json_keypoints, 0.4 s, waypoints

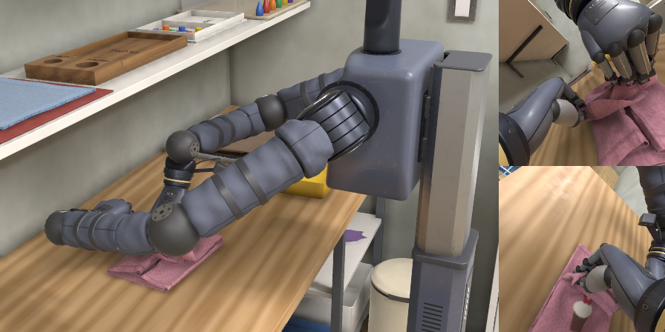R 422 195 64, -1 -26 -97, 3 97 -26, 0, tips 13 35 125, 25 46 124, 3 51 125, -12 47 121, -28 49 109. L 558 189 64, -2 -56 -83, 3 83 -56, 1, tips 13 -34 125, 17 -49 125, 3 -50 126, -13 -47 122, -28 -49 109. Base. Camera -294 1288 798, 41 -83 -39, -90 -44 -2
{"right": {"points": [423.9, 225.5, 179.8, 422.1, 185.0, 66.4, 422.8, 204.4, 61.3], "thumb": [13.0, 35.2, 124.7], "index": [25.1, 46.3, 124.4], "middle": [3.3, 50.7, 125.2], "ring": [-12.4, 47.5, 121.3], "little": [-27.9, 49.2, 108.7]}, "left": {"points": [560.0, 256.6, 163.0, 557.8, 197.8, 57.9, 557.2, 180.5, 69.7], "thumb": [12.8, -34.0, 125.0], "index": [17.3, -49.4, 125.0], "middle": [3.2, -50.4, 125.6], "ring": [-12.9, -47.4, 121.8], "little": [-27.7, -49.2, 108.7]}, "base": [0.0, 0.0, 0.000]}

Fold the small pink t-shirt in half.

{"right": {"points": [423.7, 228.6, 178.6, 421.9, 187.9, 65.3, 422.6, 207.7, 60.0], "thumb": [17.4, 60.8, 114.8], "index": [19.3, 35.7, 119.8], "middle": [4.2, 44.0, 122.0], "ring": [-12.4, 47.2, 121.2], "little": [-27.7, 49.7, 109.1]}, "left": {"points": [559.7, 261.9, 161.6, 558.1, 202.0, 57.2, 557.4, 185.5, 68.5], "thumb": [17.9, -60.4, 114.9], "index": [19.5, -35.2, 118.8], "middle": [4.3, -43.3, 121.7], "ring": [-12.9, -47.3, 121.8], "little": [-27.7, -49.7, 109.1]}, "base": [0.1, 0.0, 0.000]}
